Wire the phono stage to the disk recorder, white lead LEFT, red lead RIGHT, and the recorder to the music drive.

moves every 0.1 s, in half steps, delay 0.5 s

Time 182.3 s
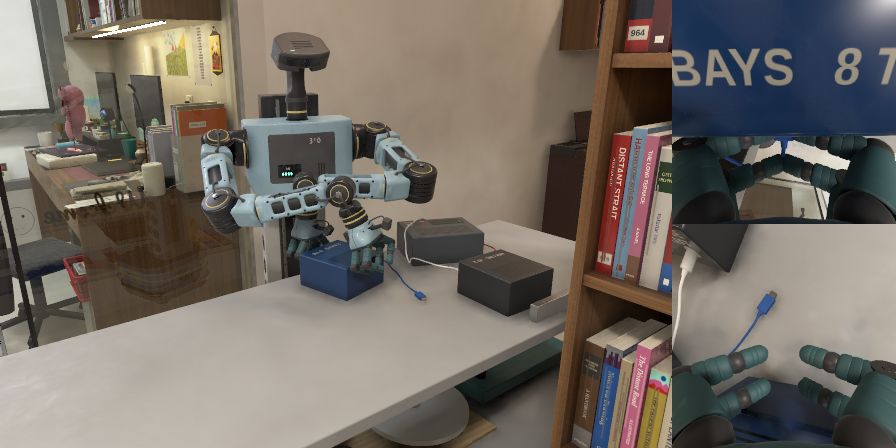C518 R526626544544589489445517419026t519479609i519521609m481521609r481479609e429591566 L480635583501600499433500426011t519513606i519486607m481494608r481504608e554582595

R491444488500508500500 Lt500510503i500490502m500484503
R486454477498514500500e497472488 Lt500504501i500494501m500493501r500508501
R482468467498518500500 L500496500t500501500i500498500
R478480460498520500500 L500476500t500499500
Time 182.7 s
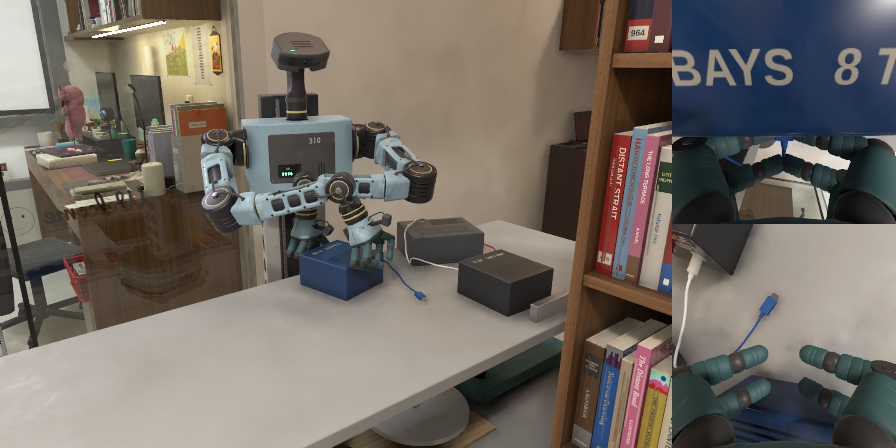C518 R526621544544589489445517419026t519479609i519521609m481521609r481479609e429589565 L480635583501600499433500426013t519515606i519486607m481492606r481506607e554582595

R477488458498522499500 L500452502t500499500i500501500
R477492458496522499500 L500424502t500499500
R478494460496522499500 L506408499498502499500
R478496460496522499500 L530408487493508498500e524442498
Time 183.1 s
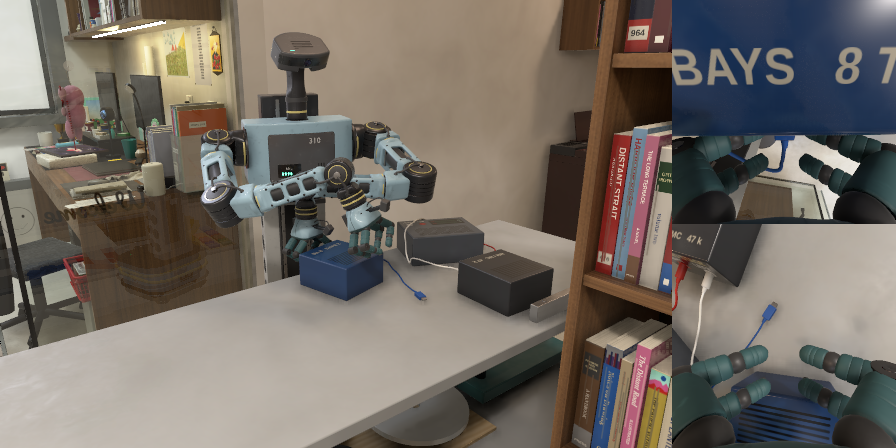C518 R525613542543589488441517421026t519479609i519521609m481521609r481479609e430586564 L480635583501600499433500426032t519525609i519476609m481477609r481523609e554582595

R478496460497522497500 L557422474489514497500e550428511
R478496460497522497500 L586448463485520497500
R478494460495522497500 L602470455483522496500
R478494460495522497500 L609484451480524495500
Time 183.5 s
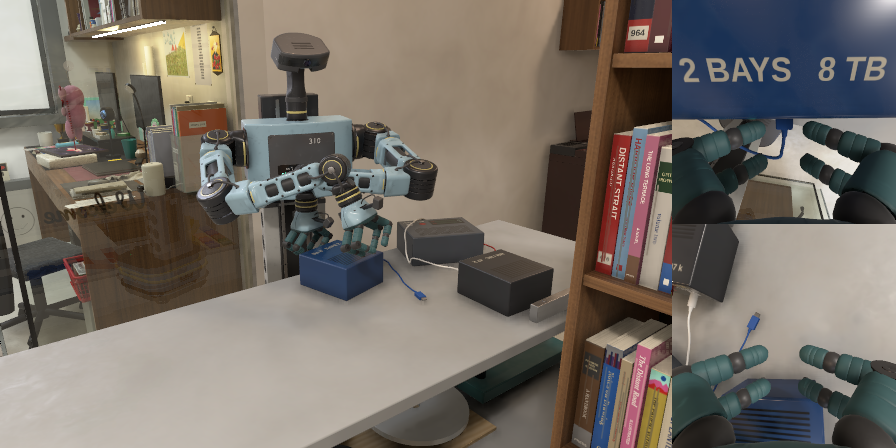C518 R521611533541589480431516430026t519479609i519521609m481521609r481479609e427584563 L480626583501600499433500426031t519523609i519477609m481476609r481524609e554577594

R477494458495522497500 L611490448480526493500
R477496458497522497500 L611492450477526491500
R477496458497522495500 L611492448477526489500
R478496460495522495500 L611492450479524489500
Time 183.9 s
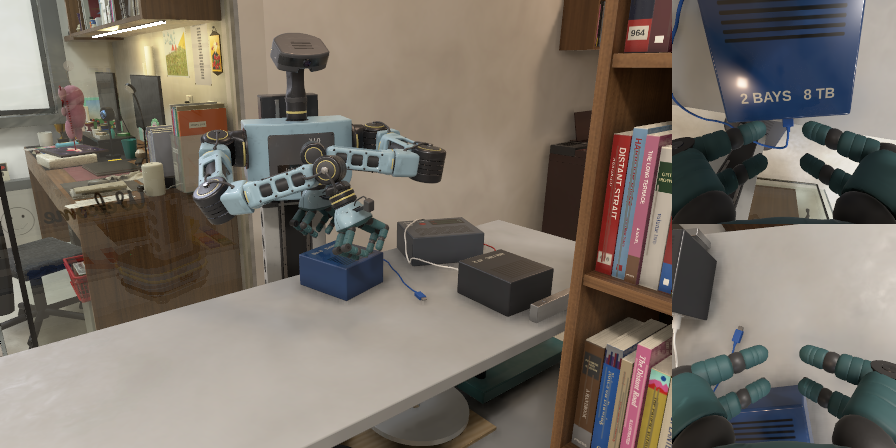C518 R518610526540588474423517438026t519479609i519521609m481521609r481479609e426584562 L488614579502600493428496431030t519523609i519477609m481476609r481524609e562569596

R476496462495522495500 L611492450479524489500
R479494466495518495500 L609492451479524489500
R483496471497516495500 L608492451478524487500
R486496477497512497500 L594492457481520488500
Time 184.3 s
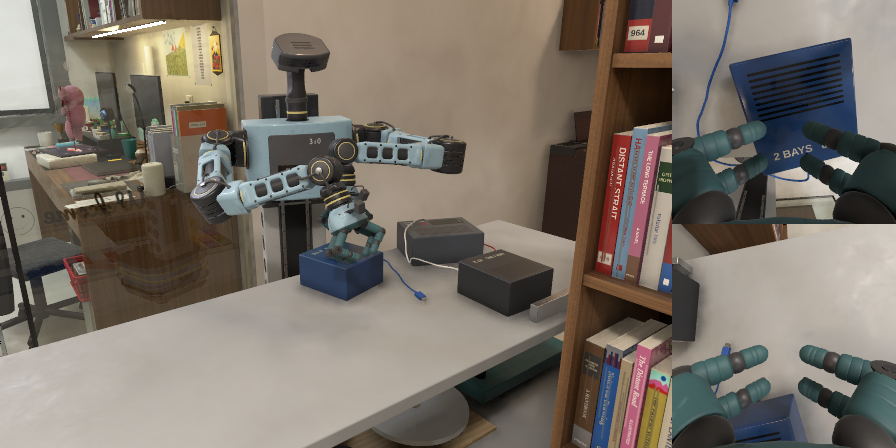C518 R514609518537587467416517449026t519479609i519521609m481521609r481479609e424583562 L508612569503598481418491444030t519523609i519477609m481476609r481524609e577566607

R488498482497510497500 L578494465485516489500
R491496488498508499500 L555496474488512493500
R492498492e498492499 L535496483492508494500
L517498492
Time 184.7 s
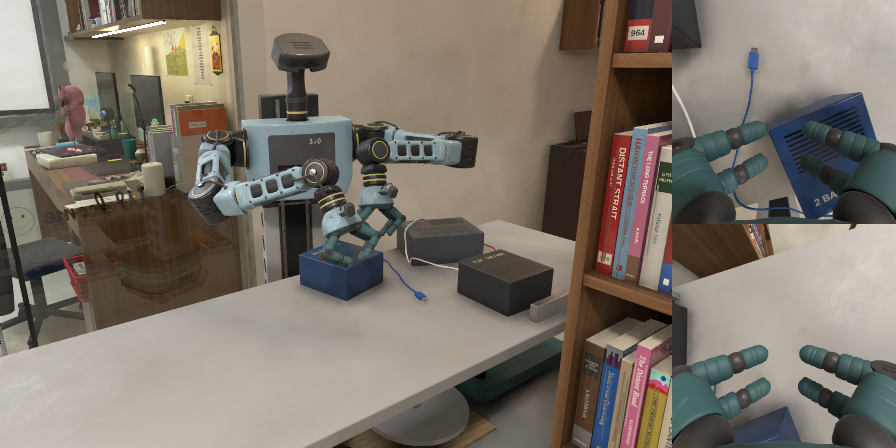C518 R510609511535585460410518460026t519479609i519521609m481521609r481479609e423583562 L528611560504595468410490458030t519523609i519477609m481476609r481524609e588566621

hold
hold
hold
L500510498506500501500
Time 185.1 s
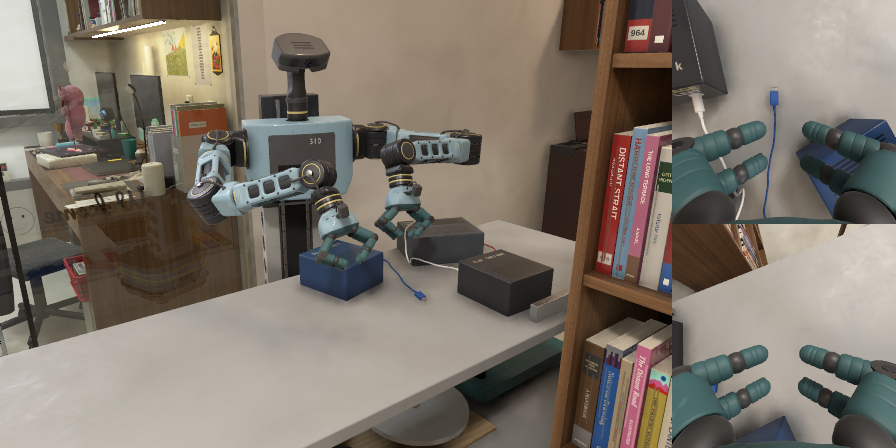C518 R508609507534583456408520465026t519479609i519521609m481521609r481479609e422583562 L543610553506591458405492470030t519523609i519477609m481476609r481524609e593566631

L501524494515500503500
L501546485526498504500
L502560481536498506500
L503570479543498506500
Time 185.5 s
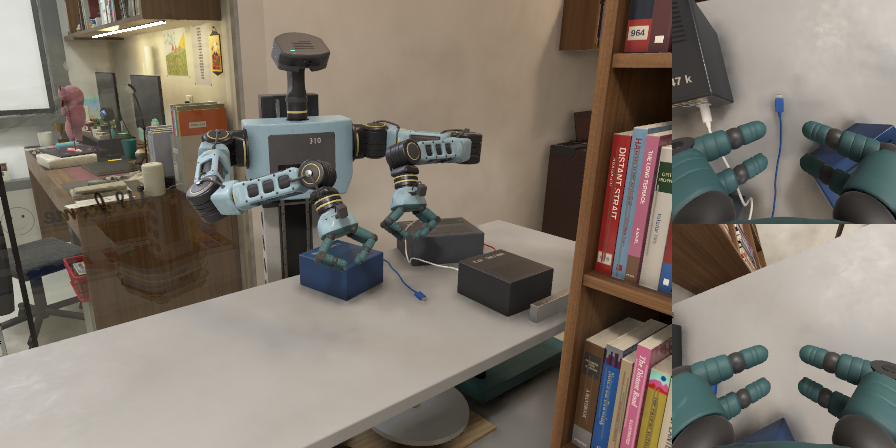C518 R508608506534583456408520466026t519479609i519521609m481521609r481479609e422582562 L545610552507590457404493471030t519523609i519477609m481476609r481524609e593565632

L503574479543498508500
L503582479541498507500
L504586481536498506500
L502582489523498503500
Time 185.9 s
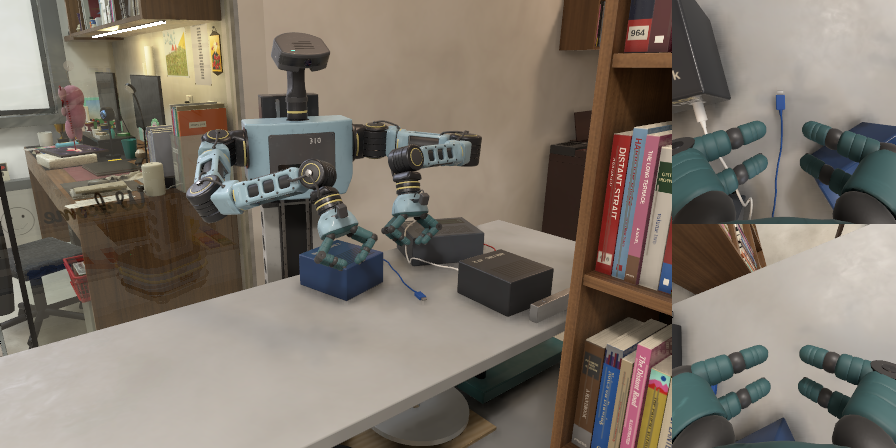C518 R508608506534583456408520466026t519479609i519521609m481521609r481479609e422582562 L546615550505594466405494470030t519523609i519477609m481476609r481524609e592566629

L501572496
L500556500502500500500
L499544502
L498524500
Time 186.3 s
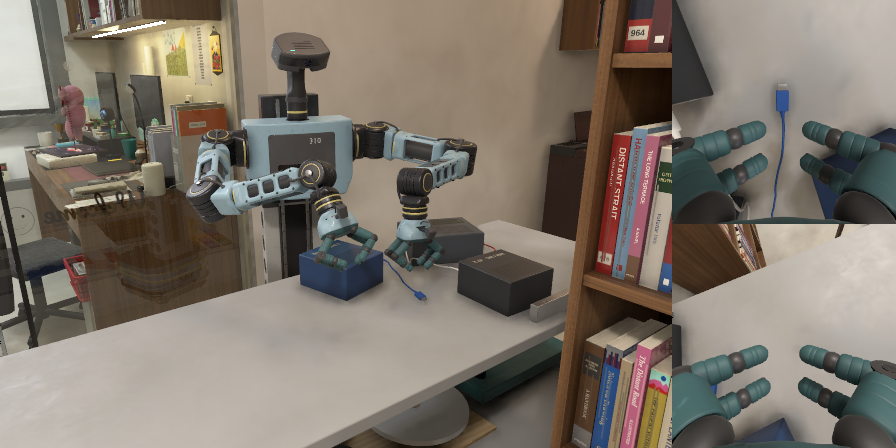C518 R508608506534583456408520466026t519479609i519521609m481521609r481479609e422582562 L547629547501600492405498468030t519523609i519477609m481476609r481524609e586570618

hold
L499504502
hold
Lm500501500
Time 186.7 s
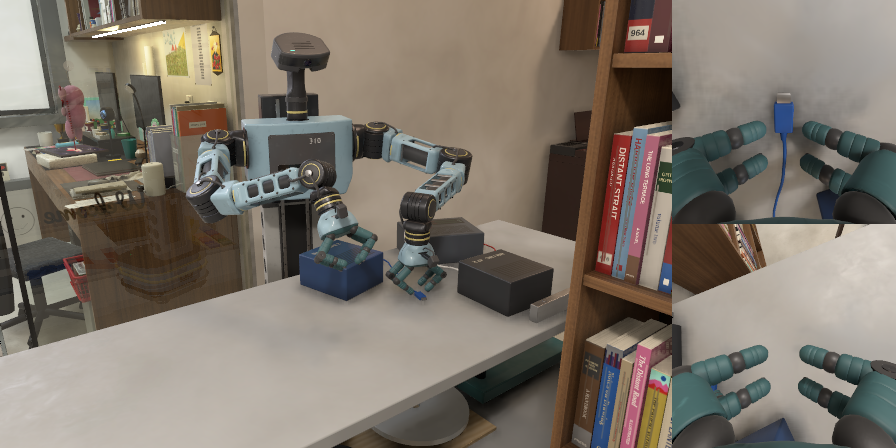C518 R508608506534583456408520466026t519479609i519521609m481521609r481479609e422582562 L547643546500600501405500467030t519523609i519477609m481476609r481524609e581576613

Lt500495500i500505500m500505500r500495500
hold
Lt500495500
Lt500496501i500504501m500504501r500495501
Lt500496501i500504501m500504501
Lt500496501i500504501m500504501r500496501
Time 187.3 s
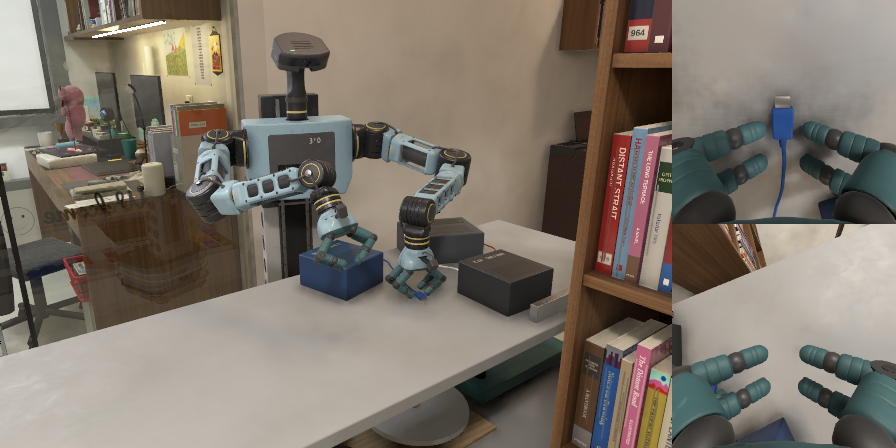C518 R508608506534583456408520466026t519479609i519521609m481521609r481479609e422582562 L547643545500600500405500467030t519523609i519477609m481477609r481523609e581577613

Lt500499500i500500501m500505500r500495500
Lt500501500i500499500m500505500r500495500
Lm500505500r500495500
Lm500505500r500495500
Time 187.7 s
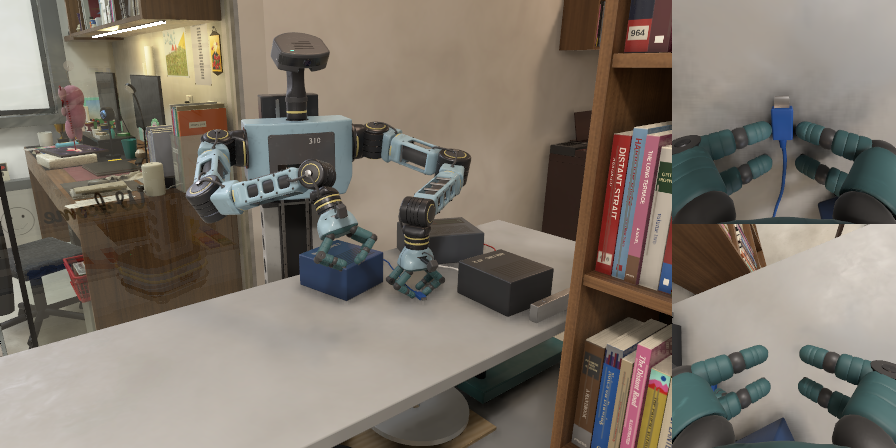C518 R508608506534583456408520466026t519479609i519521609m481521609r481479609e422582562 L547644545500600500405500468019t519517609i519482608m481482608r481518608e581577613

Lm500504501r500496501
Lm500504501r500496501
Lm500504501r500495501
Lm500505500r500495500
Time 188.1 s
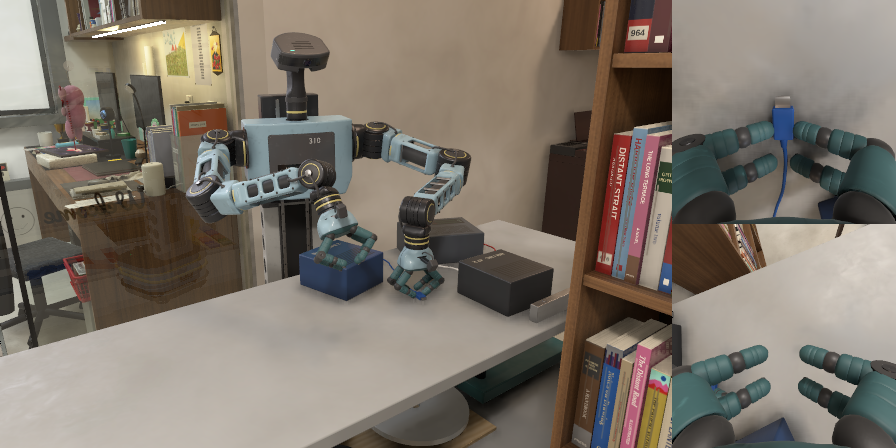C518 R508608506534583456408520466026t519479609i519521609m481521609r481479609e422582562 L547644545500600500405500468015t519515609i519484609m481487609r481513609e581577613

Lm500505500r500495500
Lt500496498i500506497m500506496r500494496
Lt500488491i500518486m500517484r500483484
Lt500482483i500525474m500524470r500476470
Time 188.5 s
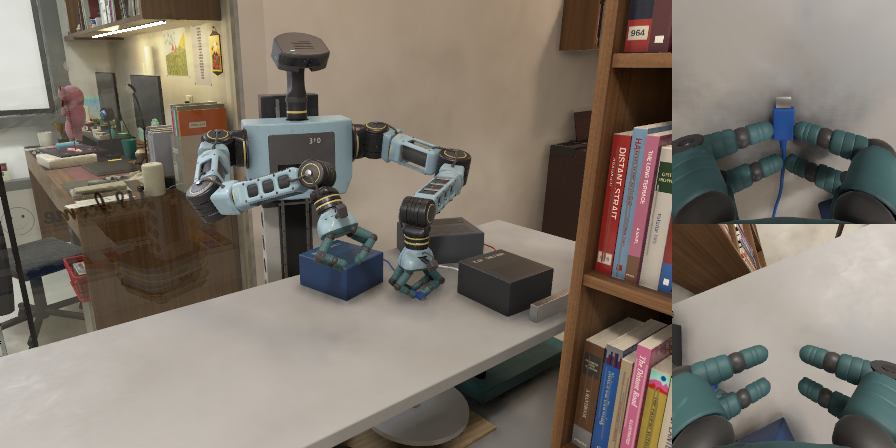C518 R508608506534583456408520466026t519479609i519521609m481521609r481479609e422582562 L547644545500600500405500468016t519515609i519483608m481492609r481508609e581577613

L500500502t500481482i500525471m500525467r500475467
R502498501500500498500 L500482502i500525473m500524469r500476469
R509498502 L499462502t500483484
R514500505 L499430502t500483485
R518500506500498498500 L499408502
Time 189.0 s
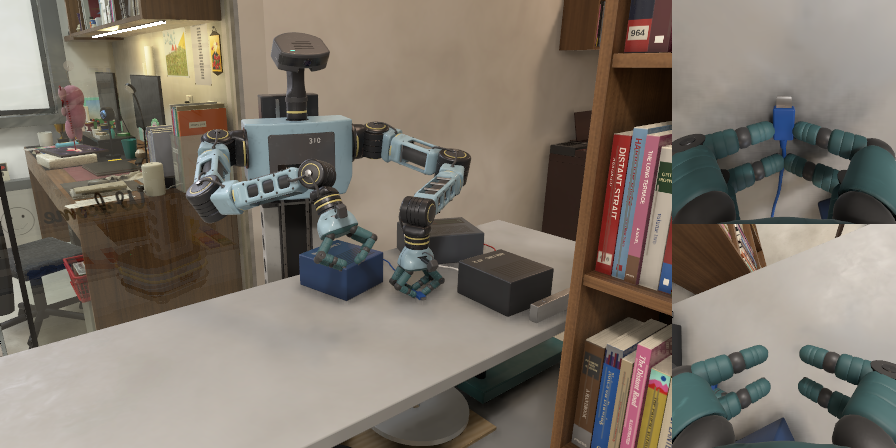C518 R508608506534583456408520466026t519479609i519521609m481521609r481479609e422582562 L547644545500600500405500467012t519514607i519486607m481494608r481506608e581577613

R520500505501498498500 L499388502
R524500505501496498500 L497382503
R528500506501496498500 L486382510498500500500
R532500507501496496500 L470390520494500501500
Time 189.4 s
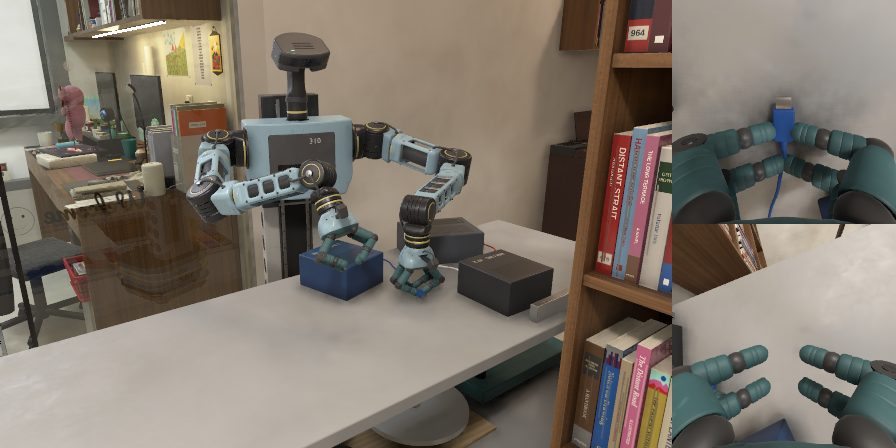C518 R509608506534583456408520466026t519479609i519521609m481521609r481479609e422582562 L547641545500600500405500468011t519513606i519486607m481495608r481505608e581576614

R535500508 L438422540488500503500
R535500508501496496500 L409460557483498506500
R534500506 L391490570479498507500
R532500505499496496500 L386506573480498509500
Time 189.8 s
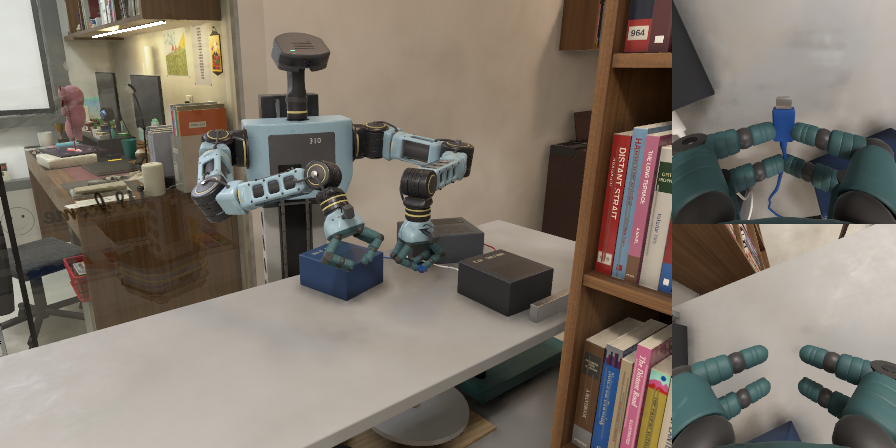C518 R513609507536583457409521465026t519479609i519521609m481521609r481479609e427582562 L547621546500600499405500467011t519513606i519486607m481495608r481505608e583568614

R528500506 L382512574480500509500
R522502505501498498500 L382512574478500510500
R518500506501498498500 L387512571480500509500
R515500504 L399512566482500509500e477506473
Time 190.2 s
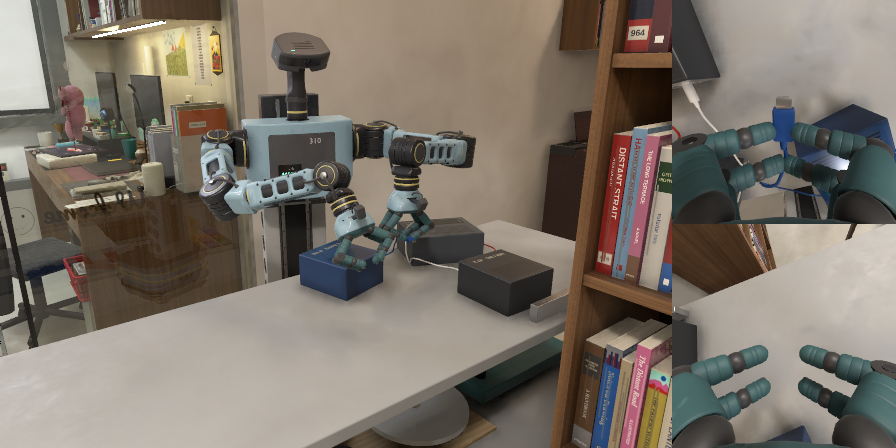C518 R520609508538583459410523463026t519479609i519521609m481521609r481479609e432581563 L536609552498600491406495467011t519513606i519486607m481495608r481505608e585565616

R513500503500498498500 L422508550485500508500
R509500502 L446506534
L472502519495500503500
hold
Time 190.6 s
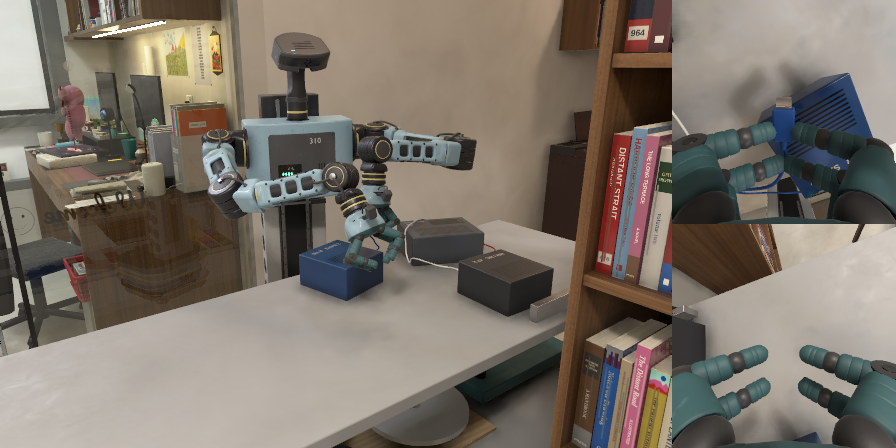C518 R525610508540582460411525462026t519479609i519521609m481521609r481479609e436581564 L516610564494597477406487468011t519513606i519486607m481495608r481505608e584567615

L495500503
L497500503500502502500
hold
hold
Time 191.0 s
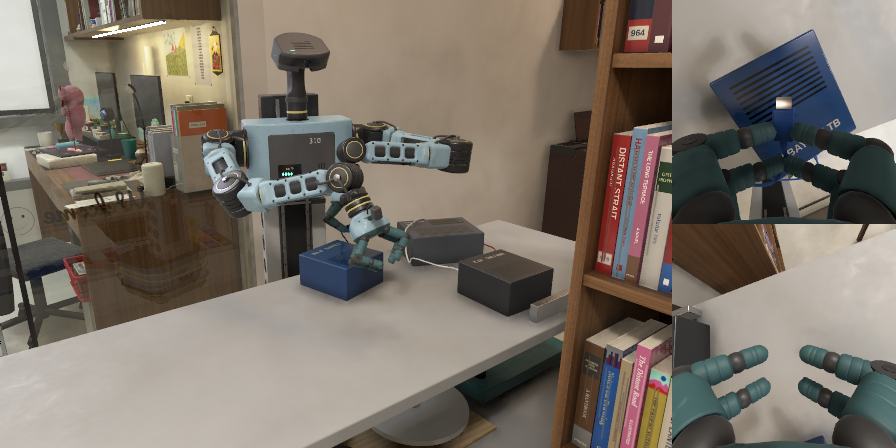C518 R527610509541582460411526461026t519479609i519521609m481521609r481479609e438580565 L504612571491595469407481469011t519513606i519486607m481495608r481505608e581567611

hold
L498498500
hold
B497504499
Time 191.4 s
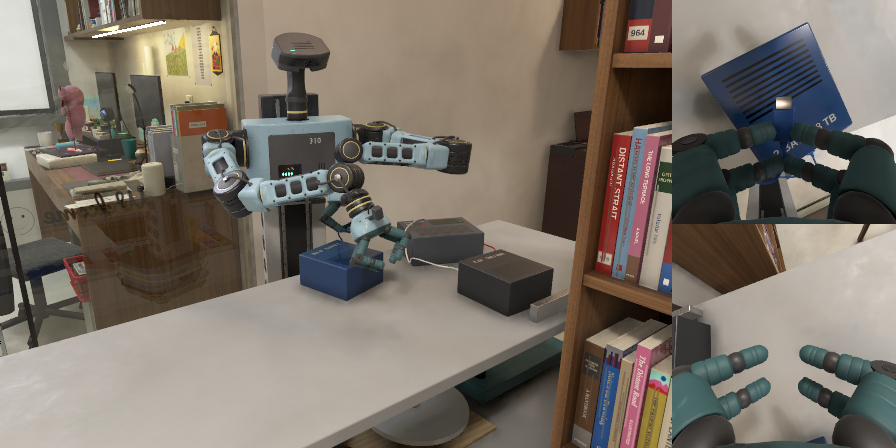C518 R527610509541582460412526461026t519479609i519521609m481521609r481479609e438580565 L502612572490594468407480469011t519513606i519486607m481495608r481505608e580568611

B491510497
B484518494
B477526491
B472533489
B467539488
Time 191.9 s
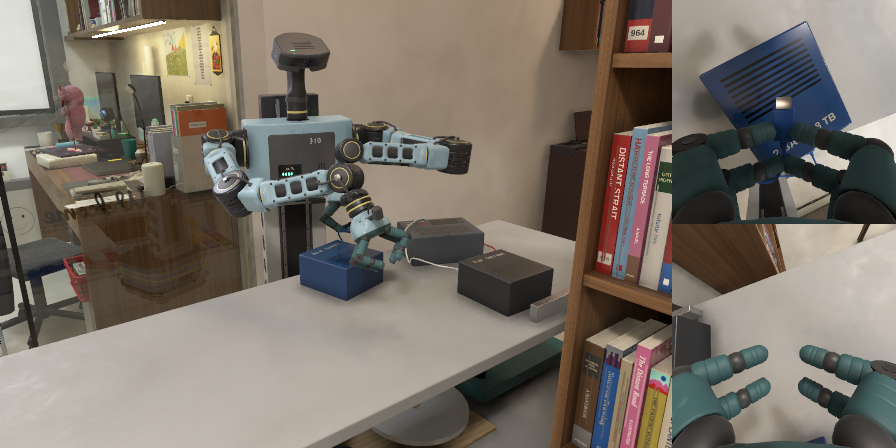C518 R527610509541582460412526461026t519479609i519521609m481521609r481479609e438580565 L502612572489594469407480470011t519513606i519486607m481495608r481505608e580568611

B463543486
B459547485
B456551484
B455553483
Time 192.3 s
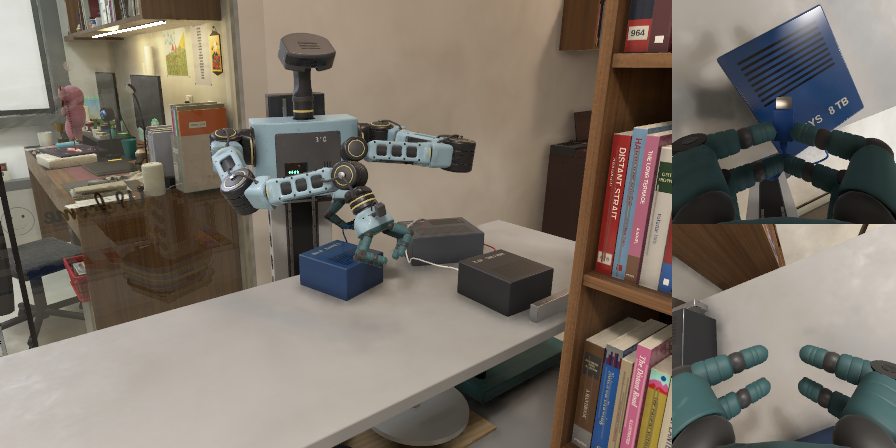C518 R531610519540582459411526463026t519479609i519521609m481521609r481479609e443581577 L508612583489594469406480472011t519513606i519486607m481495608r481505608e587568620

B454554482
B455553483
B456551483
B458548484
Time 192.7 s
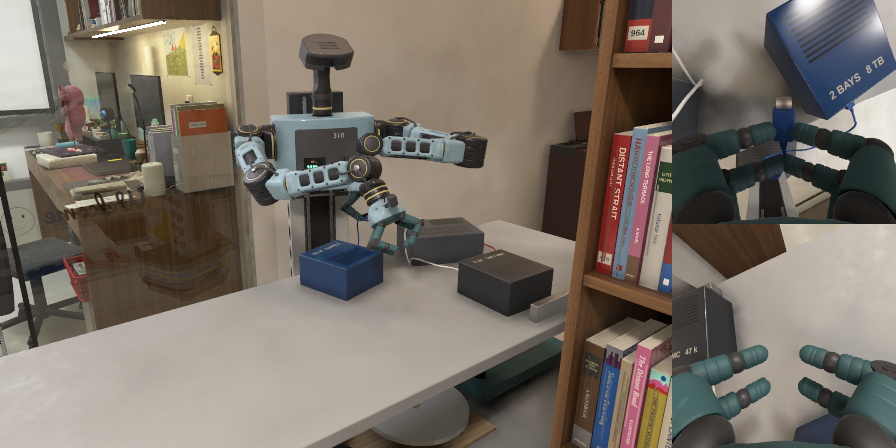C518 R539610535539582458409526467026t519479609i519521609m481521609r481479609e451580593 L518612600488594470405480476011t519513606i519486607m481495608r481505608e597568631

B461545485
B466541487
B471535489
B476528491
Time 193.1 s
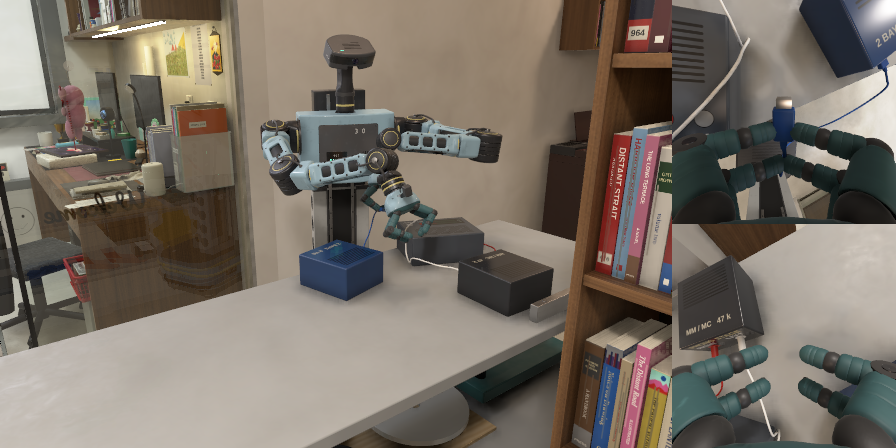C518 R550610556536582456408526471026t519479609i519521609m481521609r481479609e466580618 L532612622486594470404479481011t519513606i519486607m481495608r481505608e613568649

B481520493
B488513496
B495506498
hold
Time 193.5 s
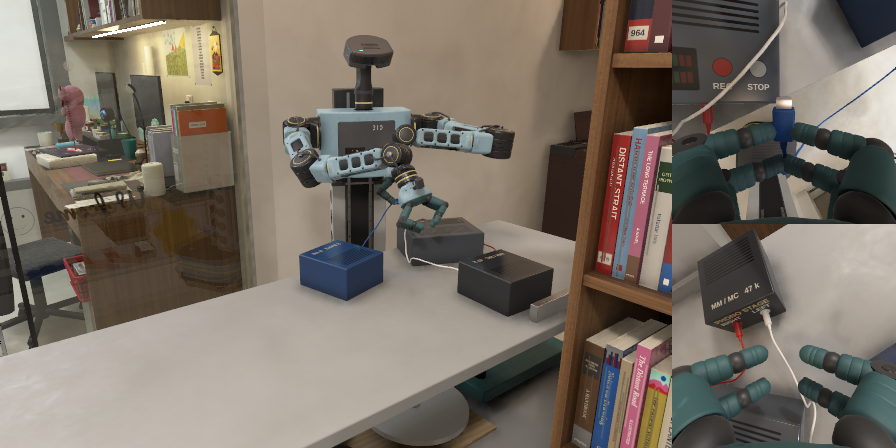C518 R560609572534582454407525475026t519479609i519521609m481521609r481479609e479580639 L545612639485594471403479485011t519513606i519486607m481495608r481505608e627568663

hold
hold
hold
hold
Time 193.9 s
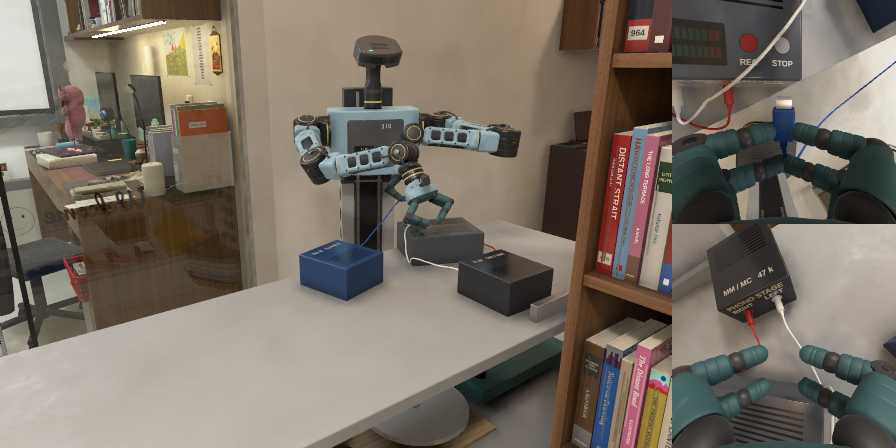C518 R564609579534582454406526477026t519479609i519521609m481521609r481479609e485581649 L550612646484594471403479486011t519513606i519486607m481495608r481505608e634568670

hold
hold
hold
hold
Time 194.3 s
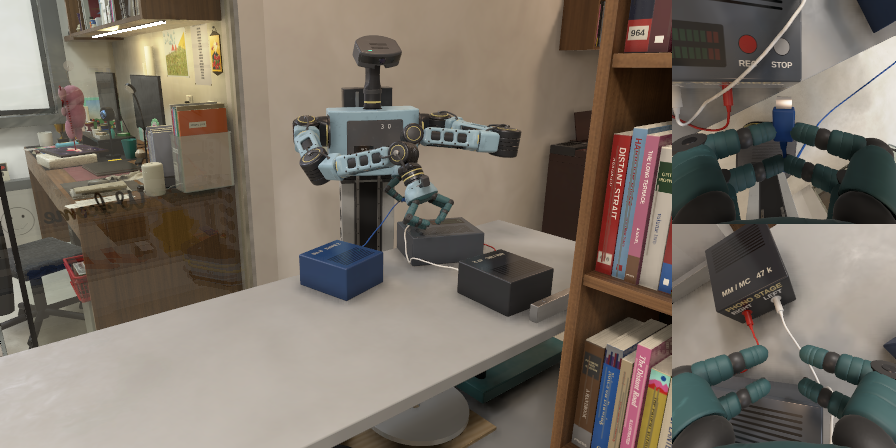C518 R564610579534582454406526477026t519479609i519521609m481521609r481479609e486580650 L550612646484594471403480486011t519513606i519486607m481495608r481505608e634568670

R499514506 L499512502505500497500
R498532509 L498526500513500493500
R498550511500498500500 L498548499522500489500
R498552509 L499562494527498485500
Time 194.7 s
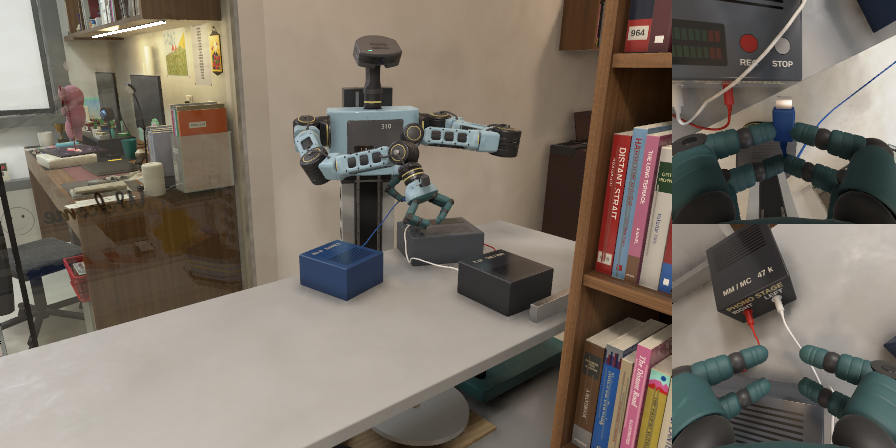C518 R564610579534582454406526477026t519479609i519521609m481521609r481479609e486580650 L550612646484594471403479486011t519513606i519486607m481495608r481505608e634568670

R498548509 L499572496529498483500
R498540507 L499574496527500483500
R498534507 L500574498523500486500
R498528507 L499566496518500489500
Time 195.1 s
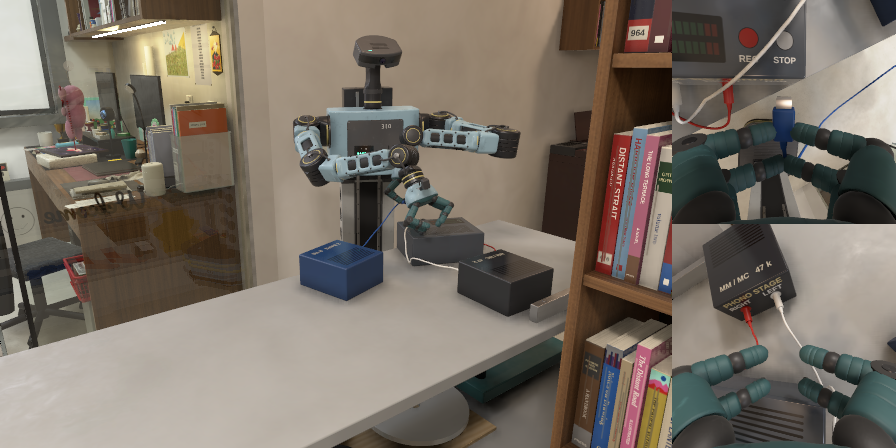C518 R564613580534582454406526477026t519479609i519521609m481521609r481479609e485582650 L550615646486596475403482485011t519513606i519486607m481495608r481505608e633569670

R498518507 L500546490513500493500
L501524485
R499500502 L501508487
hold
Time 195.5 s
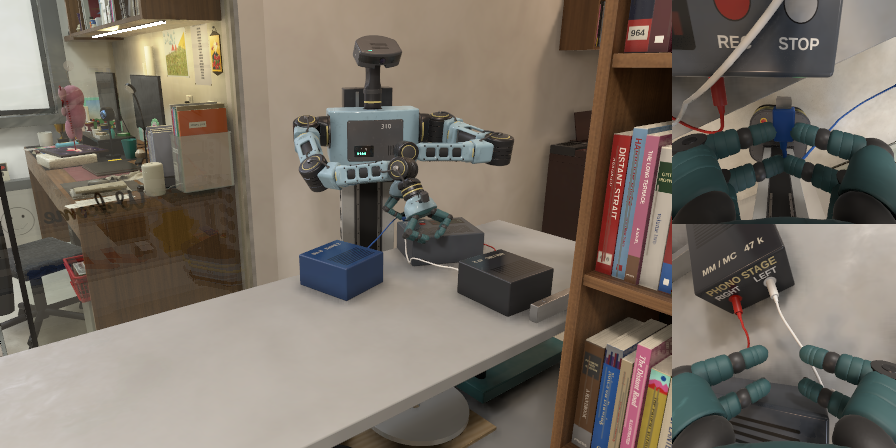C518 R564622581534582454406526476026t519479609i519521609m481521609r481479609e484586651 L551628645496600493402495483011t519513606i519486607m481495608r481505608e628573666

L500498500
hold
hold
hold
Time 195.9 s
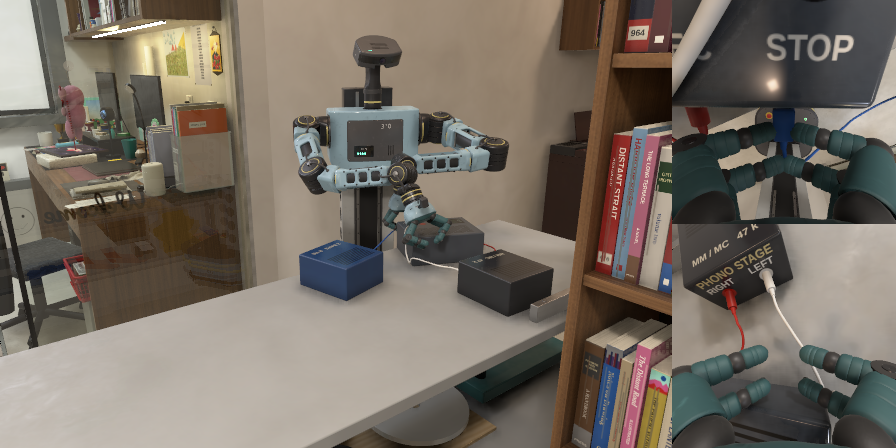C518 R564625581534582454406526476026t519479609i519521609m481521609r481479609e484588652 L551636643500600500401500483011t519513606i519486607m481495608r481505608e624577665

L500496500
R498498507 L500496498
L499498496
R496500509 L499500494
R498500509 L500500492
R498500511 L501498487
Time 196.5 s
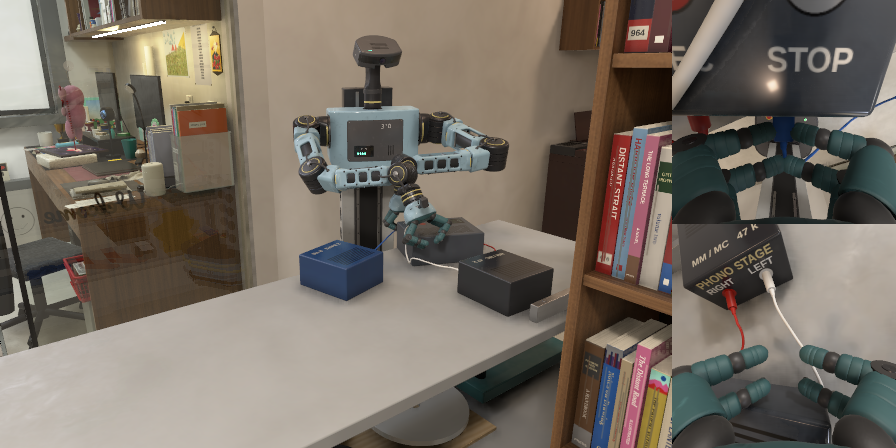C518 R564625581534582454406526476026t519479609i519521609m481521609r481479609e484588652 L551635642500600500401500483011t519513606i519486607m481495608r481505608e624577665

R497500513 L504498481
R497500515 L504498474
R498500517 L506498472
R499502513m500499499r500501500 L502498483
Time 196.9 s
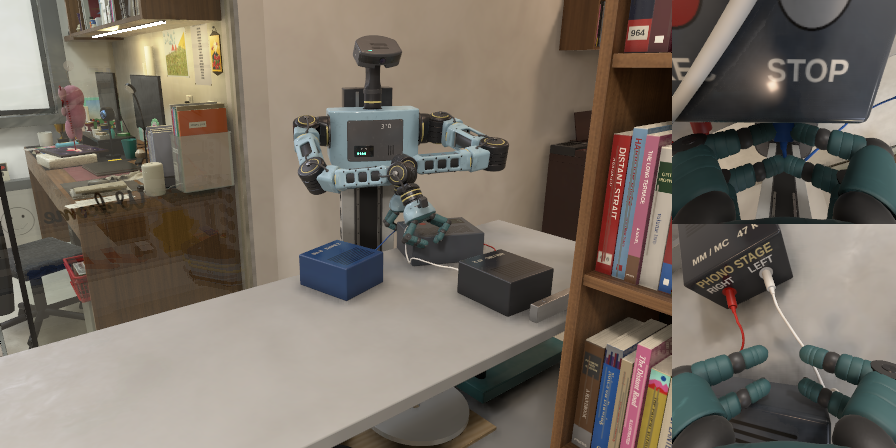C518 R564625582534582454406526476026t519479609i519521609m481521609r481479609e484589652 L551635642500600500401500483011t519513606i519486607m481495608r481505608e624577665

R500502508 L501498498
R500502502m500498498 L499498506
R502502500r500502499 L497498513
R501502498m500498498 L497498513
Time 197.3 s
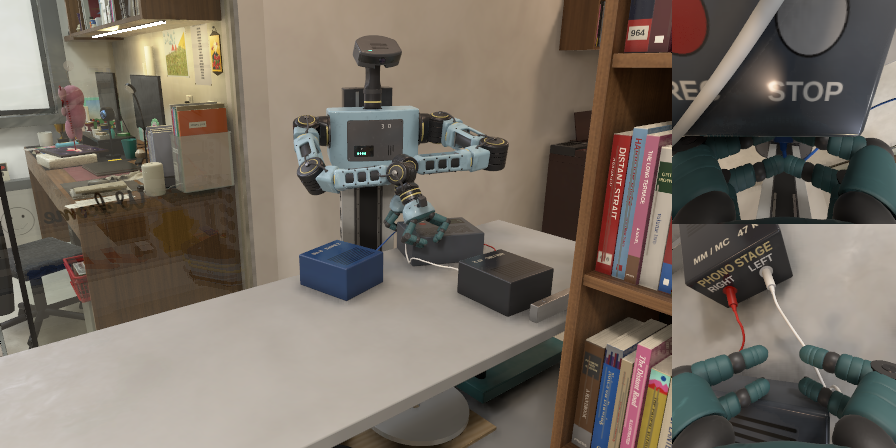C518 R564624583534582454406526476026t519479609i519521609m481522610r481478609e483589652 L551635639500600500401500483011t519513606i519486607m481495608r481505608e623576665

hold
Rm500500499
Rm500501501
Rm500501501r500499500
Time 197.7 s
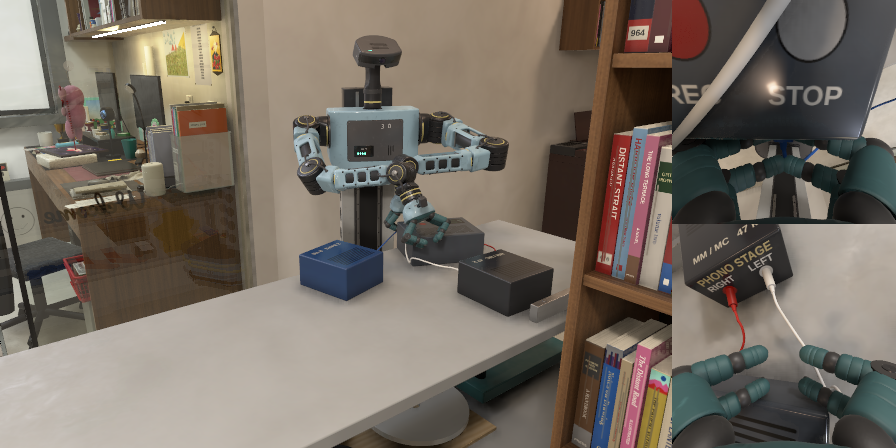C518 R564624582535582455406526476026t519479609i519521609m481521610r481478609e483589652 L551635639500600499401500483011t519513606i519486607m481495608r481505608e623576665

hold
hold
R499474502t500495501i500505501m500505501r500495501e499484494 Li500524473m500523470r500476470
R495448503t500493503i500507503m500507503r500493503 Lt500489491i500519483m500517481r500483481
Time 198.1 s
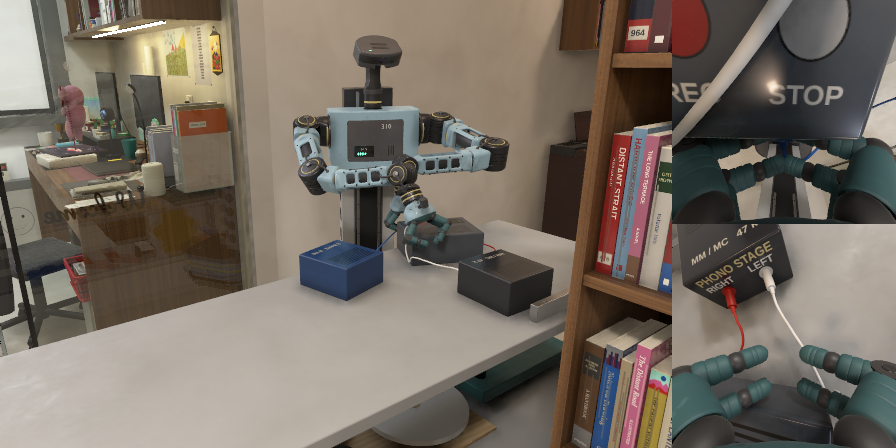C518 R564625582534582454406526476026t519479609i519521609m481520608r481480609e484589652 L551635640500600500401500483011t519513606i519486607m481495608r481505608e624576665

R479424507499500502500 Lt500501499i500504496m500498496r500502496
R456418513499500504500 Lt500511503i500490502m500482501r500518501
R423434521498502509500 Lt500513504i500488503m500479503r500521502
R394458528500504510500i500501501 Lt500512503i500487503m500480503r500521502
R378478530499504513500e401502506 Lt500505501i500493501m500491501r500510501
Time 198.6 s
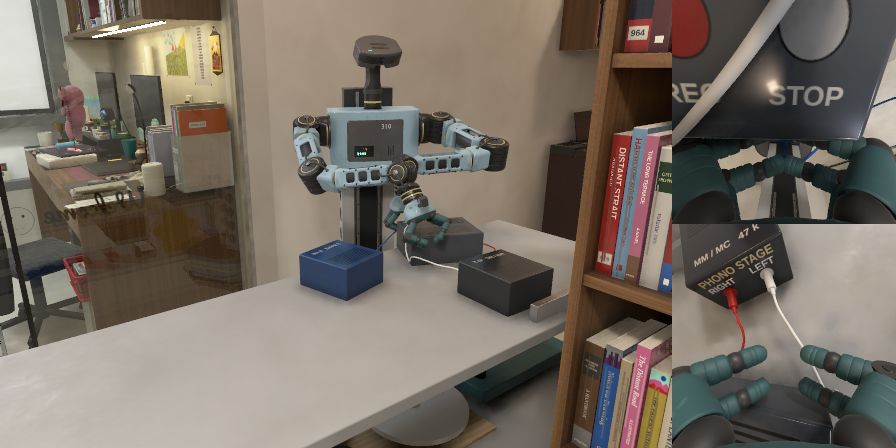C518 R564623582534582454406526476031t519476610i519523609m481523610r481477609e483588652 L551635641500600500401500483011t519513606i519486607m481495608r481505608e624576665

R372486531499504515500 Li500498501r500503501
R372486533499504515500 L501500496t500500499
R372486533501504514500 L503500487t500499500
R372486533502504516500 L503498479t500500501
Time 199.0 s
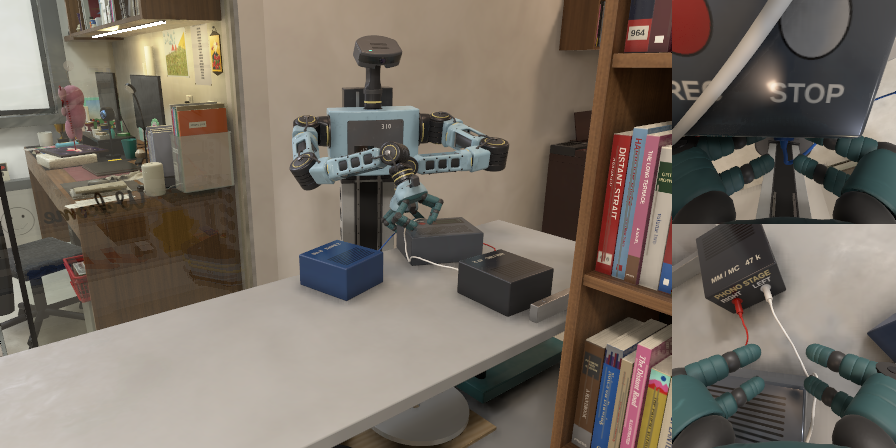C518 R553610585530583453405522477039t519472612i519527612m481528612r481472612e473585650 L551635641500600500401500483033t519525610i519476609m481477609r481523609e624577665

R372486531502504516500e408488535 L504498474t500500501
R372486531500504516500 L506498472i500501500
R374488531499504515500 L505500468
R387490525501504514500 L507500461i500500499
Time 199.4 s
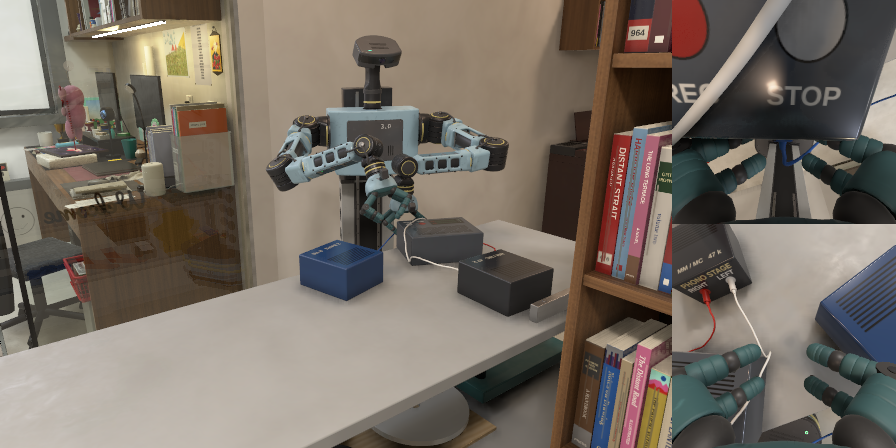C518 R533607589524584451403515479040t519472612i519528612m481528612r481472612e459586652 L551635640500600500402500483035t519525609i519474610m481475609r481526610e624577665

R408492520501504512500 L509500459t500500499i500500499
R435496514 L510500456
R459498510501502506500 L511500460
R481498505 L509500471
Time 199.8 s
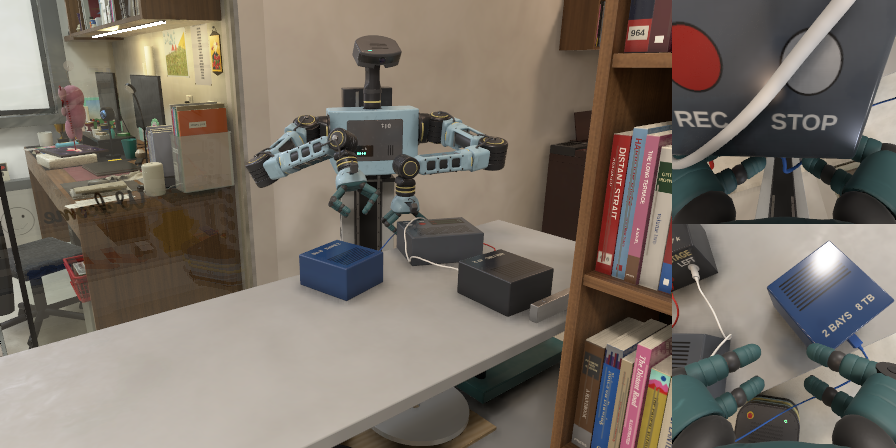C518 R508604595515585450402505481040t519472612i519528612m481528612r481472612e439584660 L552635636500600499402500481035t519525610i519475610m481475609r481526610e623576664

hold
R500500498
hold
hold
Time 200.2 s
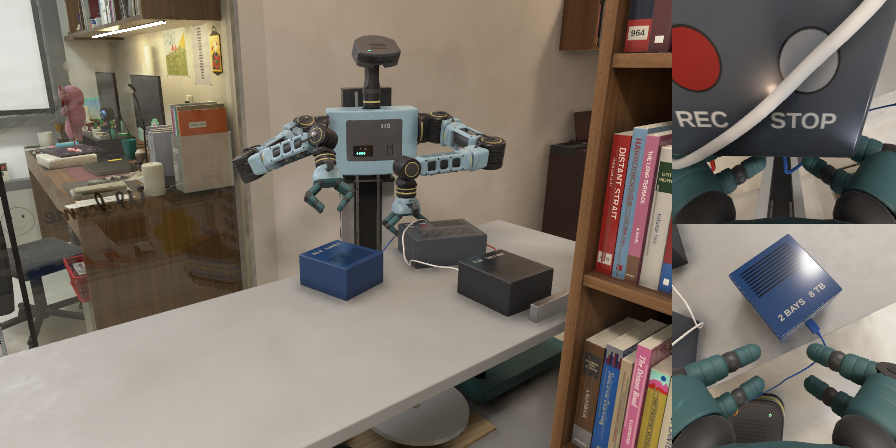C518 R494603598509586449402500482040t519472612i519528612m481528612r481472612e430582666 L552635631501600498402500480034t519525609i519475609m481475609r481526610e621576663

hold
hold
R504500501
hold
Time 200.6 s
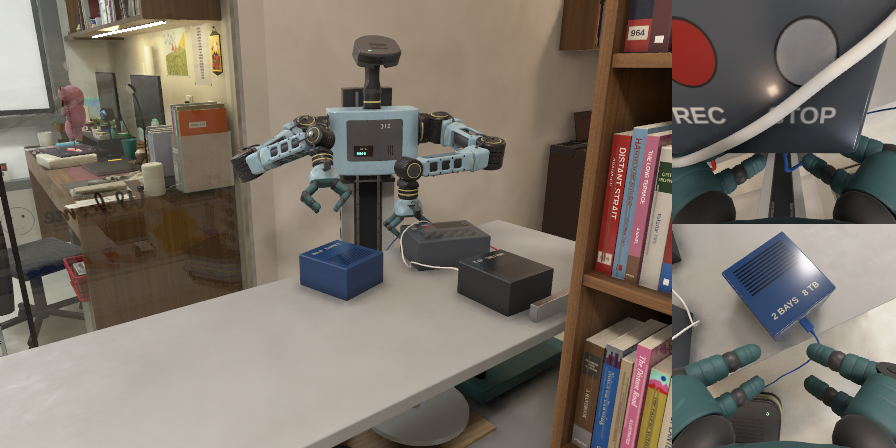C518 R493603598508586450402500483040t519472612i519528612m481528612r481472612e429582666 L553635628501600499402501481034t519525609i519475609m481475609r481526610e621576663

hold
R502500500 Li500499501
hold
hold
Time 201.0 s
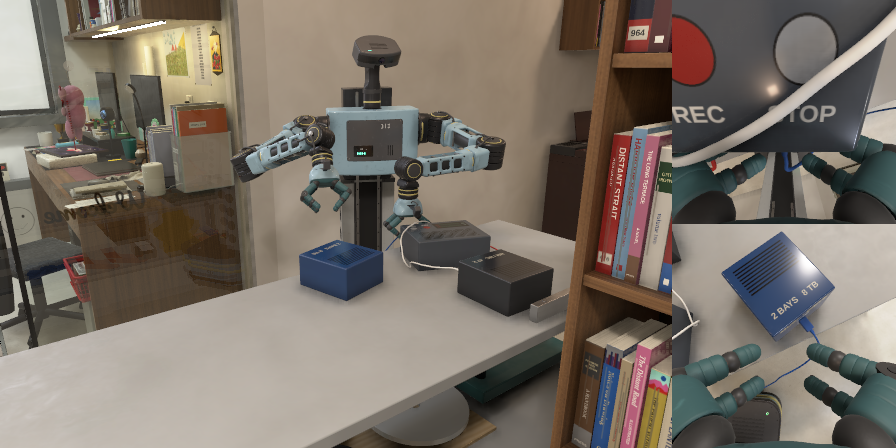C518 R493603598508586450402500483040t519472612i519528612m481528612r481472612e429582666 L553635629501600499402500481034t519525609i519475609m481475609r481526610e621576663

hold
L500494510
L499486521
L498464527
L498440525
L497416521
L501402514
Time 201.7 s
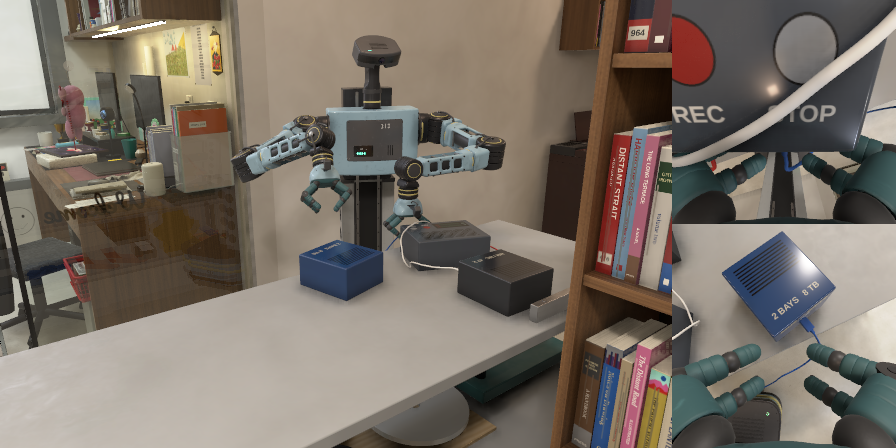C518 R493603598508586450402500483040t519472612i519528612m481528612r481472612e430582666 L553635629501600499402500482035t519525609i519474610m481475609r481526610e621576663

L517398504494500499500
L540402494485500499500
L570426483473500500500
L597452474465500500500
